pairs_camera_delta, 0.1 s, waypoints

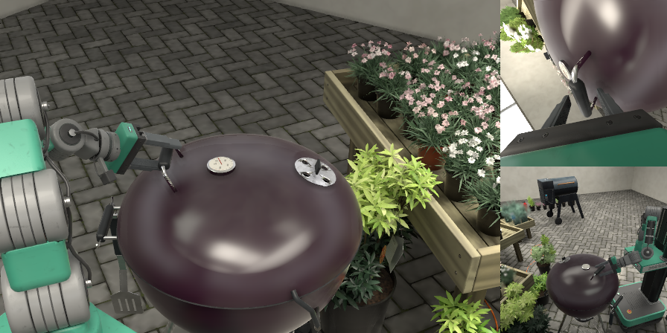R -189 -26 1466, 74 10 67, -53 69 48, 60. Camera 1813, -1 -82 -57

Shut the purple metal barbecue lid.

position x=-20 y=-11 z=-19 rotation rx=+0.2 ry=-0.1 rz=+0.1 grip=+12
